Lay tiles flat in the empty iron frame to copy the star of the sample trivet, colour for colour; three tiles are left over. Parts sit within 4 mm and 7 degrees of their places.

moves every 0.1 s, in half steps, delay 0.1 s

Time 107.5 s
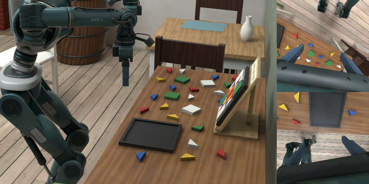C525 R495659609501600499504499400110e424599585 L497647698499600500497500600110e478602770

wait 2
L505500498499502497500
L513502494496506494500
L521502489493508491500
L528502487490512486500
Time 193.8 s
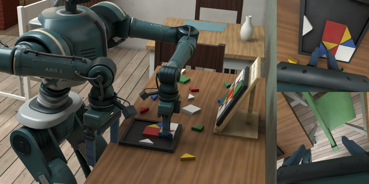C525 R484659486500600499459499409110e410600497 L531703592499600501526500597024e553637663

L499506502
L501506503
L502506501
L500506500
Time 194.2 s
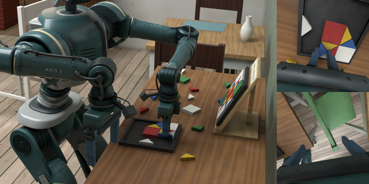C525 R484659486500600499459499409110e410600497 L531705593499600501526500597024e553638664

L500506500
L500504500
hold
hold
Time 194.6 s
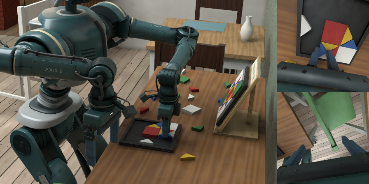C525 R484659486500600499459499409110e410600497 L531706593499600500526500597024e553638664

L500500500500500500510
L500500500500500500507
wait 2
L500498500
L501486498
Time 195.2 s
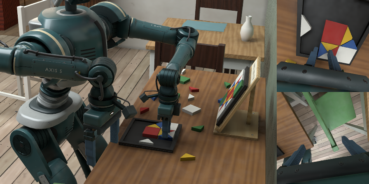C525 R484659486500600499459499409110e410600497 L531706593499600500526500597031e553638664

L505470493499496497500
L518466468499486497500
L534470442500474500500
L546482421499464502500
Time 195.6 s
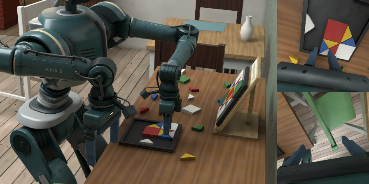C525 R484659487500600499459499409110e410600497 L533701590501600500522500598031e553636662

L553494413500460500516
L549506418500462500500
L542516430498468499500
L527522454498480499500
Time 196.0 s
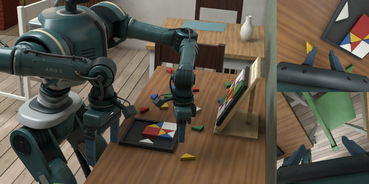C525 R484659486500600499459499409110e410600497 L543699572500600501494499600043e549636647

L514524479499490497500
L505518493
hold
L500500500500500500500
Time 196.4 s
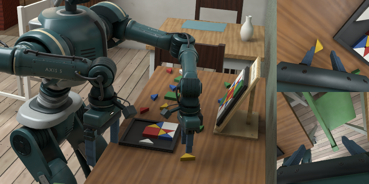C525 R484659486500600499459499409110e410600497 L547703566500600500484500599047e547638641

hold
hold
L502506494500500500492
L504514489
L503522486500502500500
